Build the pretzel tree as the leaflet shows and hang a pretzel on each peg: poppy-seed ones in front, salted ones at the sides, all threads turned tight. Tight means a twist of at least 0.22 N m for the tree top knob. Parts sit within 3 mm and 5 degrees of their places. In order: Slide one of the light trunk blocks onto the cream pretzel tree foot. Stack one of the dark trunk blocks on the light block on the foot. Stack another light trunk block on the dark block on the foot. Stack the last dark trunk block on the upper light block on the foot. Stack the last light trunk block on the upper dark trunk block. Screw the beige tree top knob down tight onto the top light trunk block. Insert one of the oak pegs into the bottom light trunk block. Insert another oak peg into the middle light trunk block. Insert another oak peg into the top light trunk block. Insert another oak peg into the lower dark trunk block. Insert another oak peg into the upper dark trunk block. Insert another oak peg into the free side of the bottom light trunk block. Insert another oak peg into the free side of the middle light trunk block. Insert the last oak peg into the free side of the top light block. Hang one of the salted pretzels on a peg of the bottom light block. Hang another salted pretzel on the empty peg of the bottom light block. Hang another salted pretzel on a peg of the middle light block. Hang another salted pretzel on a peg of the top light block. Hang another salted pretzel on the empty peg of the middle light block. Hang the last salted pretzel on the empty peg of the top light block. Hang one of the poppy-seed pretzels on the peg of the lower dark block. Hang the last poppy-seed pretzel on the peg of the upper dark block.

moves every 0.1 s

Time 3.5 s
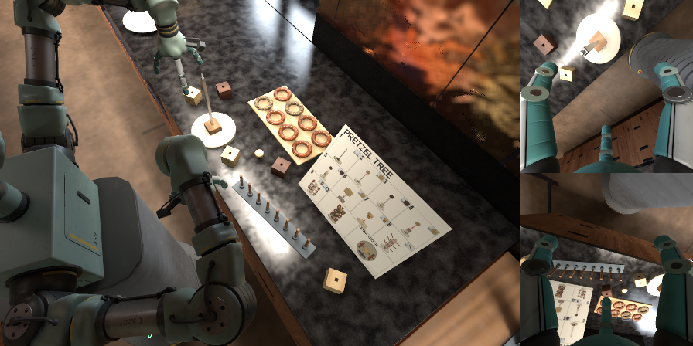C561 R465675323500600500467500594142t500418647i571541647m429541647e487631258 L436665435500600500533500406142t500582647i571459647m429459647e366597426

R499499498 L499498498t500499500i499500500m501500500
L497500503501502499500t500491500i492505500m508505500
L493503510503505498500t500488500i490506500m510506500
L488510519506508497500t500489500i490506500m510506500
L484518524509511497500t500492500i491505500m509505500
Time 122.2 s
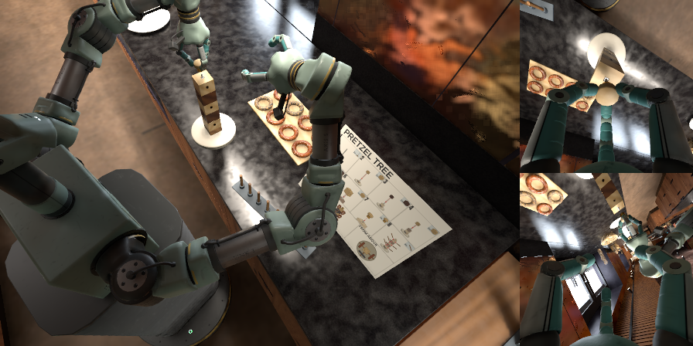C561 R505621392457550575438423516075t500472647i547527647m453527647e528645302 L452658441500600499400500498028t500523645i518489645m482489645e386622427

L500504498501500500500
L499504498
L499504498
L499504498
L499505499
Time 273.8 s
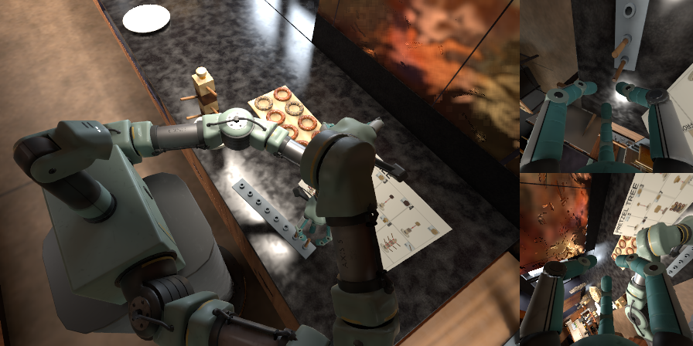C561 R548617337537564568426564480033t500475646i521512647m479513647e533614237 L542714316488591459524542587033t500525647i521488646m479488646e485654370

L496499502
hold
hold
hold
hold
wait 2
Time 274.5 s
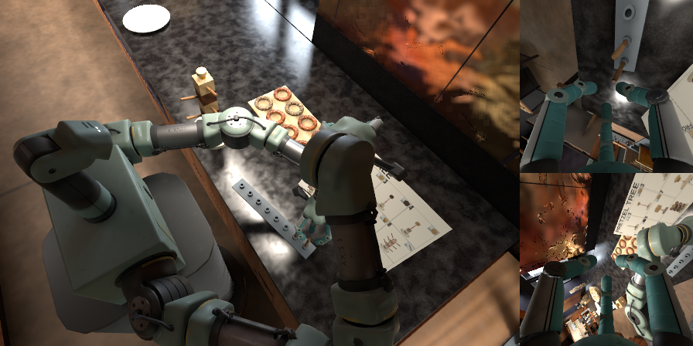C561 R548617337537564568426564480033t500475646i521512647m479513647e533614237 L542714317488591459524542587033t500525647i521488646m479488646e485654371

L497505501
L497511501
L498517501
L498519500
L498519500
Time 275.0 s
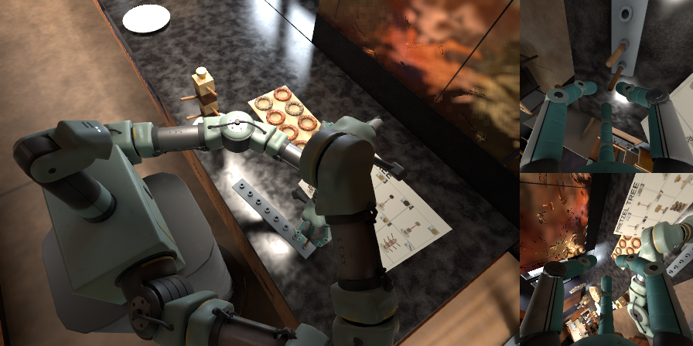C561 R548617337537564568426564479033t500475646i521512647m479513647e533614237 L542721317488591459524542587033t500525647i521488646m479488646e485658371

L497517500
L498512501500500499500
L498509501
hold
hold
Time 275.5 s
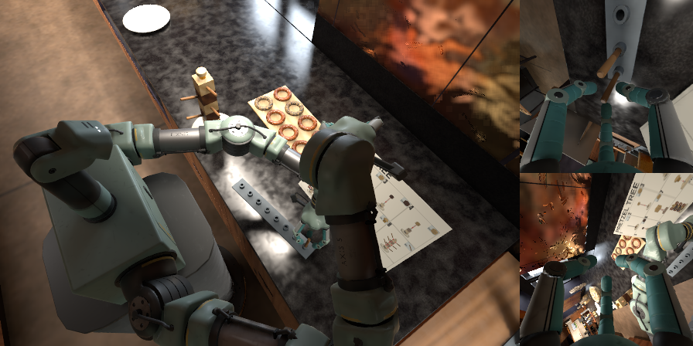C561 R548617337537564568426564479033t500475646i521512647m479513647e533614237 L542726317489591459524542587033t500525647i521488646m479488646e485662370

hold
Lt500496500i497502500m503502500
Lt500488500i490506500m509506500
Lt500488500i490506500m510506500
Lt500495500i494503500m509505500
Lt500496500i496503500m504502500
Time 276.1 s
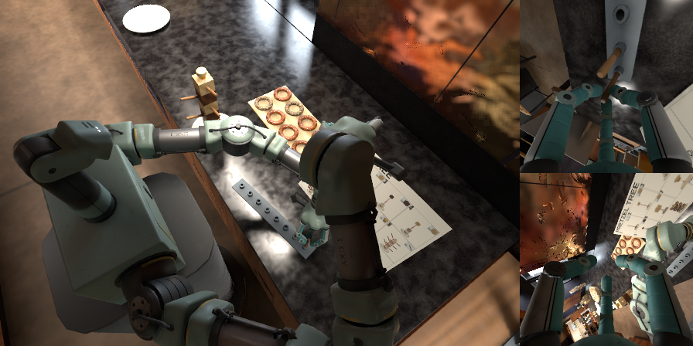C561 R548617337537564568426564479033t500475646i521512647m479513647e533614237 L542726317489591459524542587012t500513647i512493647m488493647e485662370

Lt500497499i496502499m503501499
Lt500490496i489506494m509505494
Lt500487493i484509490m515508490
Lt500490495i488507492m512507493
L497499500t500492496i489507493m510506494
hold
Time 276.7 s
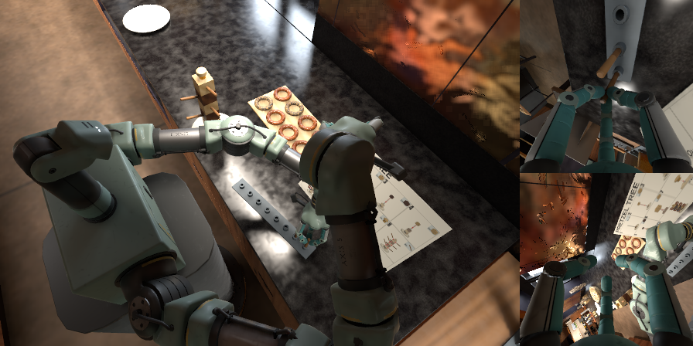C561 R548617337537564568426564479033t500475646i521512647m479513647e533614237 L542726317489591459524542587006t500510646i510494646m490495645e485662370

Lm510505494
Li490506494
Lt500493496
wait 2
L498495500t500492496i488506493
L498492500t500491495i487507492m512506493
L498488500
L497486500
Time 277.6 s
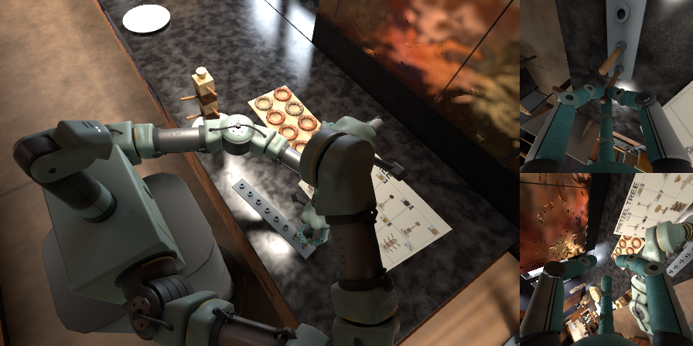C561 R548617337537564568426564479033t500475646i521512647m479513647e533614237 L542724317489591459524542587006t500510645i510494646m490495645e485661370

L497482501t500491495
L497480501t500490495i486508491m513507492
L496477501
L493476502499498500500
L487473505499496500500
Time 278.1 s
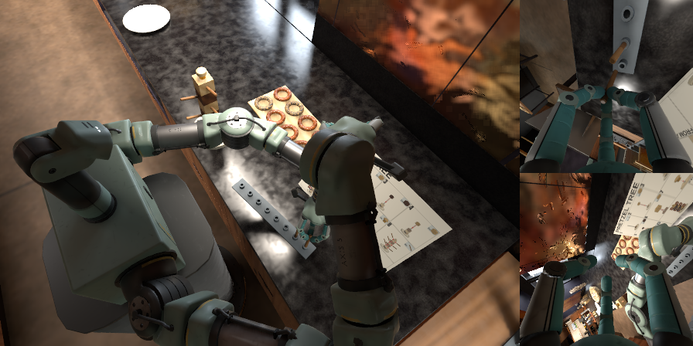C561 R548617337537564568426564480033t500475646i521512647m479513647e533614237 L541715317489591459524542587005t500510645i509494646m490495645e484655373

L479470510498492500500
L469465514497489500500
L461462519496485500500
L452458522495482501500
L446456525494479501500t500491496i487507492m513505493
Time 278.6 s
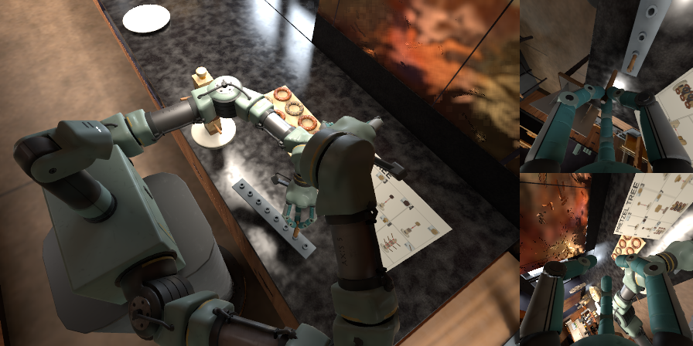C561 R548617337537564568426564479033t500475646i521512647m479513647e533614237 L528700323498589454507546588005t500510645i509494646m490495645e475647396

L442454526493478502500
L440453527493478502500
L440454528492478503500t500492496m512505494
L440455530491478503500i488506493m511504494
L442460533490478503500t500493496i489505494m510504495
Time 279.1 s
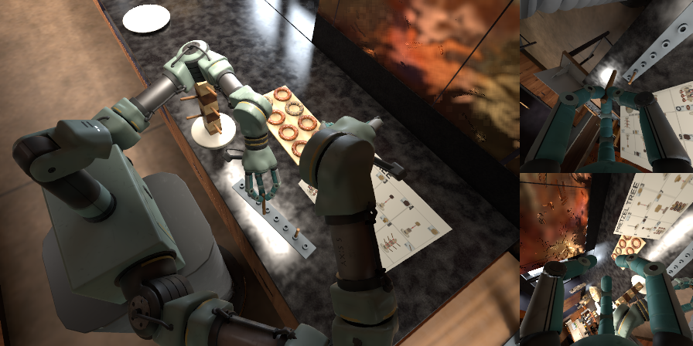C561 R548617337537564568426564479033t500475646i521512647m479513647e533614237 L502679335514583446475556579005t500509646i509494646m490494645e452640423

L443465536490478503500i490505494
L445474541489479504500t500494496m509504495
L447481547488480504500t500494497m510504495
L449489553488480504500i489506494m511504494
L450496558488481504500t500492496i487507493m512505493
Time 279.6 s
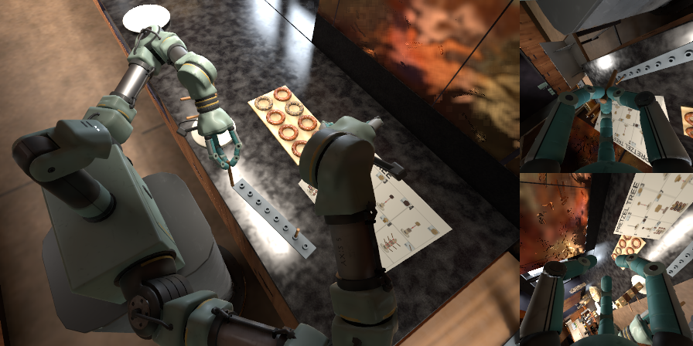C561 R548617337537564568426564479033t500475646i521512647m479513647e533614237 L478668354530574440450566556006t500510646i510494646m490494645e416643441

L452501561487481504500
L453504563486482504500
L453505564486482505500i487506493
L454505564486482505500
L454505563485483505500
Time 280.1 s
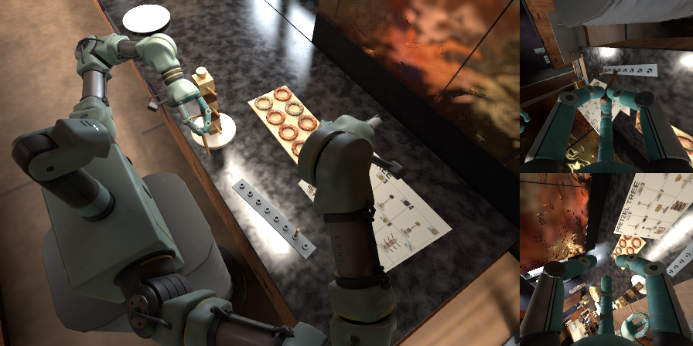C561 R548617338537564568426564479033t500475646i521512647m479513647e533614237 L456669383545563436433571523005t500510646i510494646m490494645e365653439

L454505562485483504500t500493496i488506493m511504494e423499465
L454505562485484504500e439498466
L454505562484484505500e453499469
L455505563483485505500e466498475
L455506563483485505500e478497482
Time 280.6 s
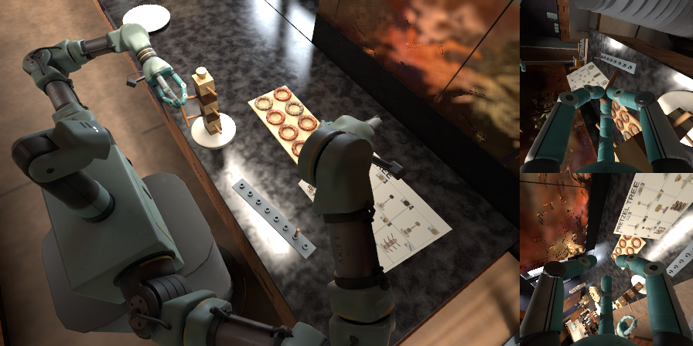C561 R548617338537564568426564479033t500475646i521512647m479513647e533615237 L435672412558549435427567486005t500510645i510494646m490494645e337652423

L455506563483486505500t499492496i487506492m512505493e486497488
L455506562482487505500e495497495
L457506561482487505500e503500503
L461508559482488504500
L471510555483490504500
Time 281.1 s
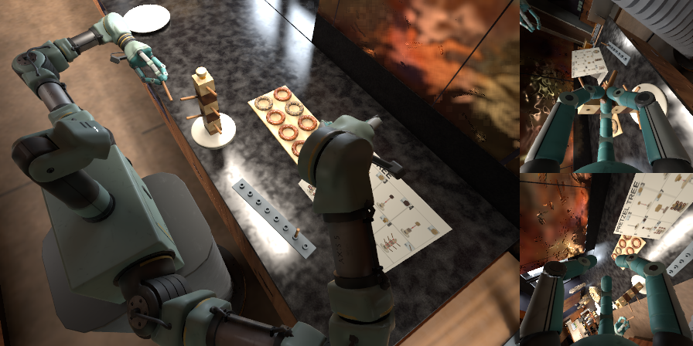C561 R548617338537564568426564479033t500475646i521512647m479513647e533615237 L415674441570535437430554453005t500509645i509494646m490494645e334651420

L483515549484491504500i486506492
L502520540486493504500m513505493
L518524532489494503500
L534529524491496502500
L544531518493497502500
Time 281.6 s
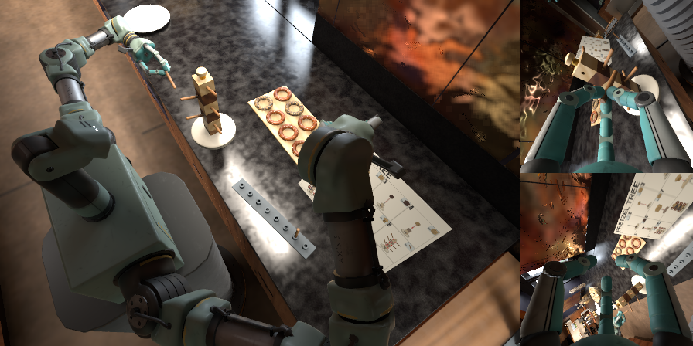C561 R548617338537564568426564479033t500475646i521512647m479513647e533615237 L415683460576525439435540435005t500509645i509494646m490494645e347656430

L547531512495498501500
L543527509496498501500
L534521506497498501500
L525515504498498501500
L515508502
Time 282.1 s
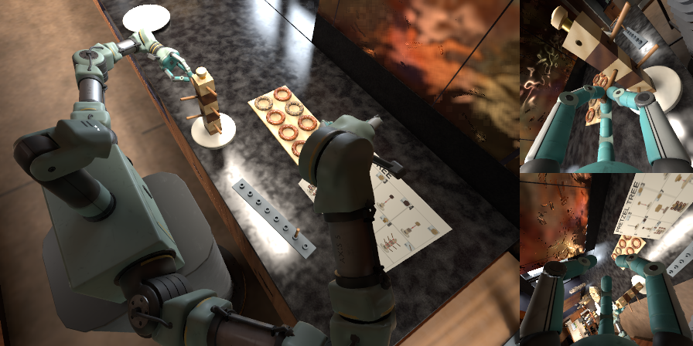C561 R548617338537564568426564479033t500475646i521512647m479513647e533615237 L434696465577521439436534431005t500509645i509494646m490494645e363663438

hold
hold
hold
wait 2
L500498497
L501498496
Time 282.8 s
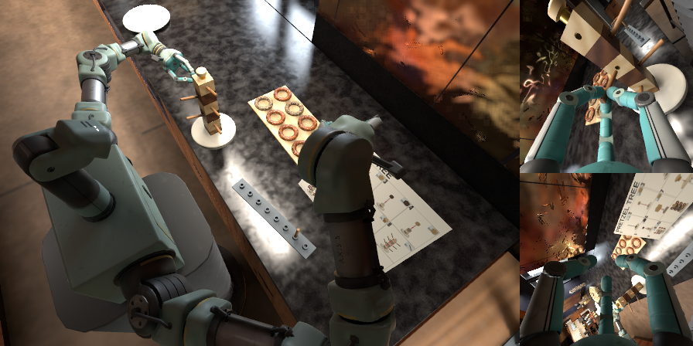C561 R548617338537564568426564479033t500475646i521512647m479513647e533614237 L435697466577522440436534430005t500509645i509494646m490494645e364664438

hold
hold
L500498498
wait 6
L501499497500501500500
L502500495499501500500
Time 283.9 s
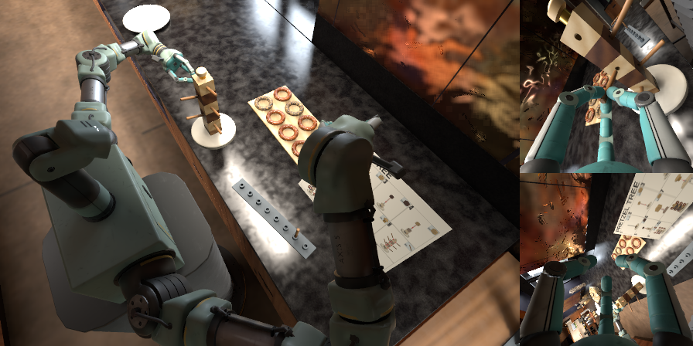C561 R548617338537564568426564479033t500475646i521512647m479513647e533614237 L436697465577522440436534431005t500509645i509494646m490494645e364663438

L502501494499502500500
L502501493499502500500
L503501493499502500500
L503501493
L503501493
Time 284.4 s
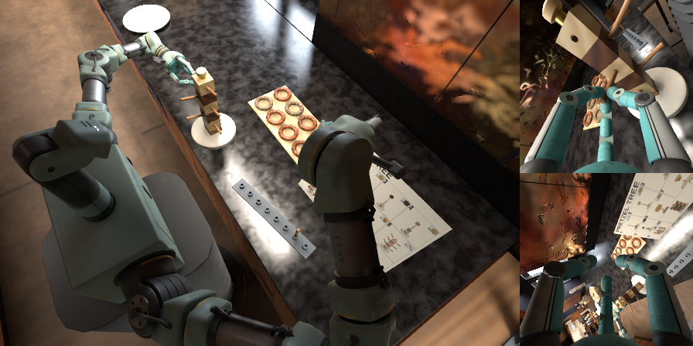C561 R548617338537564568426564479033t500475646i521512647m479513647e533614237 L437698463575520437434532432005t500509645i509494646m490494645e365664438

L503501493
L503500493
L502500493
L502500493
L503500493
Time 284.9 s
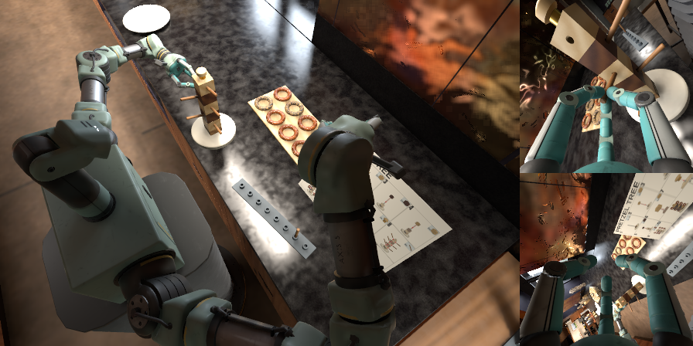C561 R548617338537564568426564479033t500475646i521512647m479513647e533614237 L439699461575520437434532432005t500509645i509494646m490494645e364664438

L503501494
L503500494t499493497m513504493
L502500494
L502500495
L501500496t499493496m512503494
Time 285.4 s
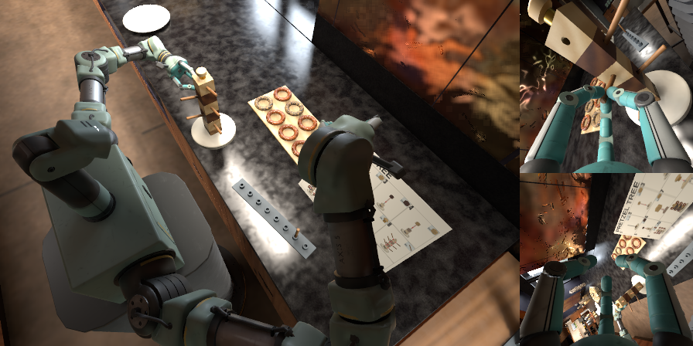C561 R548617338537564568426564479033t500475646i521512647m479513647e533614237 L440700459575520437434532432005t500509646i509494646m491494645e363664437

L501500496
L501499496500501500500t499494497i488506493m511503495
L500498498500500500500t499495497
Lt499494497i487506492m513505493
Lt499494497
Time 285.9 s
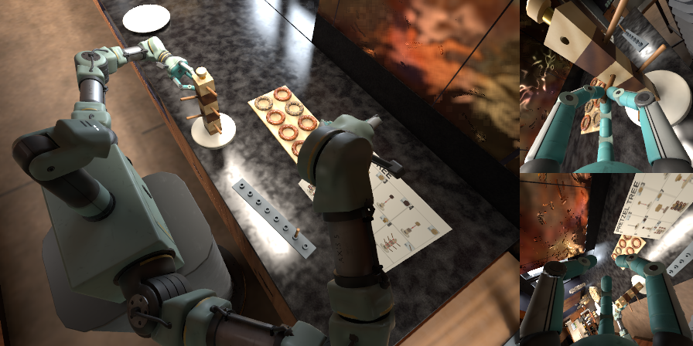C561 R548617338537564568426564479033t500475646i521512647m479513647e533615237 L440700459575520437434532432006t500509645i509494646m490493645e363664437

hold
hold
hold
Lt499497498i491504494m509503495
L500498498500501500500t500511498i508495499m492495499
Lt500510497
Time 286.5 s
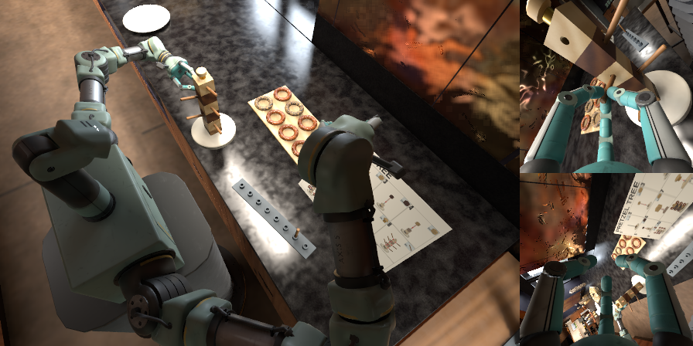C561 R548617338537564568426564479033t500475646i521512647m479513647e533615237 L440700459575520437434532432008t500512645i511493645m490493644e363664438

Lt500511497i508495499m492495499
Lt500510501i510495501m490495501
Lt500506503i506497502m494497502
Lt500502504i503499502m497499502
hold
